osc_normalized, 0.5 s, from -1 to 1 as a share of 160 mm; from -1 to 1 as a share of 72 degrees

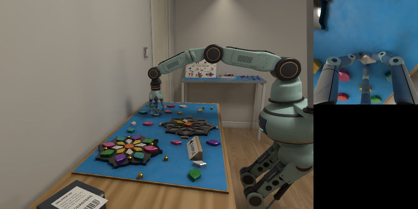R 666 14 34, -1 0 -100, 96 -27 -1, 36, tips 0 -26 146, 23 13 146, -23 13 147. Base. Camera 359 1228 433, 24 -94 -26, -97 -24 -3

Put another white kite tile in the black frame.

[-0.001, -0.001, -0.030, 0.000, 0.000, 0.000, 0.51, 0.000, 0.010, 0.003, -0.010, -0.006, 0.003, 0.011, -0.005, 0.000, 0.000, 0.000, 0.000]
